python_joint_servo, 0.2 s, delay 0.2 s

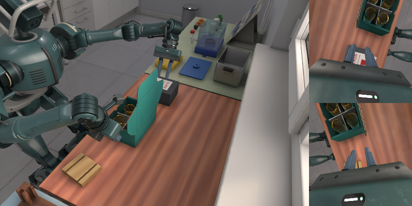R joints 92 30 -61 57 -81 102 -53, 588 -181 148, 2 46 -89, 100 -8 -1, 28. L joints 98 37 -72 59 -71 98 -55, 582 216 160, 5 -47 -88, -99 -11 0, 28. Torso joints 172. Base. Camera 923 -612 733, -32 70 -63, 89 45 5
right.servo_j([1.605, 0.524, -1.059, 0.998, -1.419, 1.776, -0.926])
right.gripper.move(0.028)
left.servo_j([1.708, 0.641, -1.254, 1.030, -1.247, 1.708, -0.962])
left.gripper.move(0.028)
torso.move(0.172)
base.move(0.000, 0.000, 0.000)

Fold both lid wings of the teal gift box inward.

right.servo_j([1.656, 0.420, -1.074, 0.771, -1.433, 1.814, -1.119])
left.servo_j([1.724, 0.459, -1.271, 0.770, -1.267, 1.742, -1.137])
